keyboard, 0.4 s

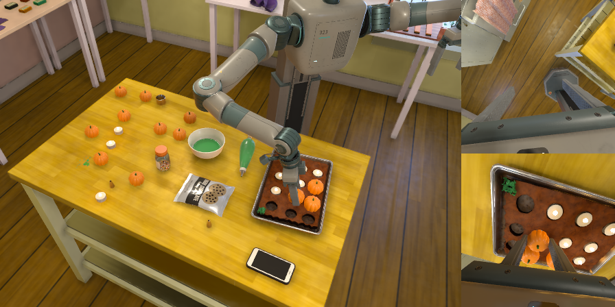R 255 1028 824, 25 97 -5, 20 0 98, 57. L 845 752 1235, 0 100 0, -95 0 -32, 128. Base. Camera 1075, 1 71 71, 100 -2 0

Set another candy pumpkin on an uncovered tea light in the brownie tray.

R> d1 f2 z15
